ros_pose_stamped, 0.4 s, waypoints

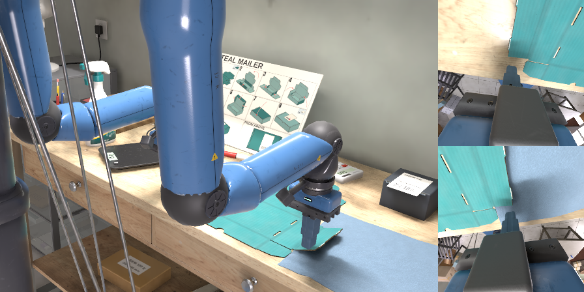R 433 -243 54, 3 0 -100, 1 -100 0, 0. L 430 170 53, 4 0 -100, 1 -100 0, 0. Base. Camera -356 -647 597, 71 60 -37, 66 -75 5
right_pose: {position: {x: 0.4330, y: -0.2426, z: 0.0538}, orientation: {x: -1.000, y: -0.004, z: -0.017, w: 0.002}}
right_gripper: {position: 0.0000}
left_pose: {position: {x: 0.4299, y: 0.1698, z: 0.0532}, orientation: {x: -1.000, y: -0.005, z: -0.018, w: 0.001}}
left_gripper: {position: 0.0000}
base: {forward: 0.0000, left: 0.0000, turn_left: 0.000}

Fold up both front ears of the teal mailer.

right_pose: {position: {x: 0.4311, y: -0.2423, z: 0.0548}, orientation: {x: -1.000, y: -0.004, z: -0.017, w: 0.002}}
right_gripper: {position: 0.0003}
left_pose: {position: {x: 0.4277, y: 0.1697, z: 0.0550}, orientation: {x: -1.000, y: -0.005, z: -0.019, w: 0.001}}
left_gripper: {position: 0.0001}
base: {forward: -0.0006, left: 0.0001, turn_left: 0.000}
